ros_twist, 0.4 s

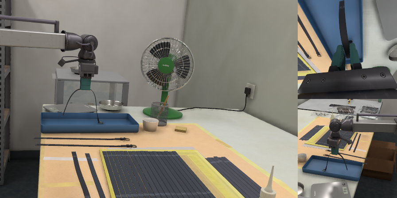R 869 234 915, 0 0 -100, -3 100 0, 14. Camera 709 -1114 1171, 31 93 -21, 95 -29 10

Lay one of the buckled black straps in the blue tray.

twist: {linear: {x: 0.000, y: -0.001, z: -0.053}, angular: {x: 0.00, y: 0.00, z: 0.00}}
gripper: {position: 0.012}
